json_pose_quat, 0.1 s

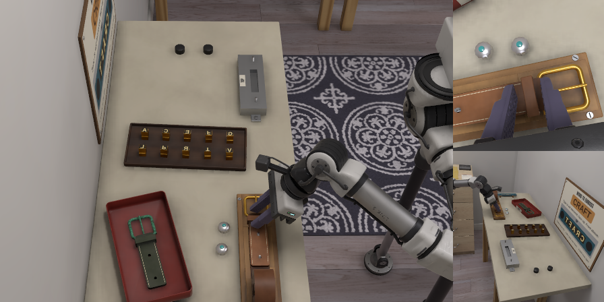R 621 166 826, 53 -1 -85, -2 -100 0, 28. Camera 757 931 1990, -5 -63 -78, -100 5 3
{"arm": {"position": [0.621, 0.166, 0.826], "rotation": [0.004, 0.961, -0.009, 0.277], "gripper": 0.028}}

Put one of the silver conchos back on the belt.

{"arm": {"position": [0.623, 0.167, 0.833], "rotation": [0.004, 0.968, -0.009, 0.251], "gripper": 0.036}}
